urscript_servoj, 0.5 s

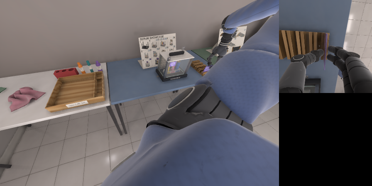R joints 23 121 -72 75 -56 38 -88, 145 -1103 95, -6 3 -100, -86 51 7, 10, tips 0 -17 177, 15 16 178, -15 16 178. Torso joints 639. Base. Head -47 48. Camera 105 -68 592, 46 -48 -75, -73 -69 0
servoj([0.3963, 2.1109, -1.2584, 1.3135, -0.9723, 0.6661, -1.5378])
rq_move(238)
set_thumb([0.000, -0.017, 0.177])
set_index([0.015, 0.016, 0.178])
set_middle([-0.015, 0.016, 0.178])
set_torso([0.639])
set_base([0.000, 0.000, 0.0000])
set_head([-0.8142, 0.8435])

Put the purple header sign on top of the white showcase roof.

servoj([0.3980, 2.1076, -1.2619, 1.3119, -0.9680, 0.6630, -1.5368])
rq_move(255)
set_thumb([0.000, -0.010, 0.176])
set_index([0.015, 0.010, 0.177])
set_middle([-0.015, 0.010, 0.178])
set_base([0.000, 0.000, -0.0002])
